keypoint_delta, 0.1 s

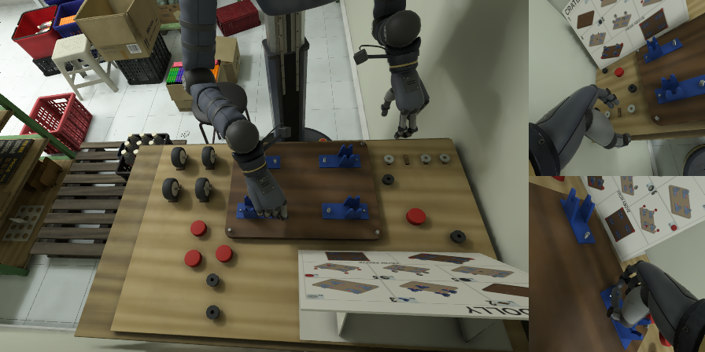R -46 652 279, -9 100 -5, 52 0 -85, 10, tips 18 29 107, 18 64 108, 6 44 64, -10 42 58, -22 41 52. L 280 575 480, 0 100 2, -27 -2 96, 63, tips 15 -8 124, 21 -85 125, 4 -86 125, -9 -33 67, -20 -34 61. Camera 1548, -9 86 50, 99 11 0

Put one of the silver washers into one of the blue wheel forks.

R500506500505500491495500508t500503499i501496498m500500500r500500500l500500500 L500500500499500504501500496t500501500i500500500m500500500r500500500l501500500
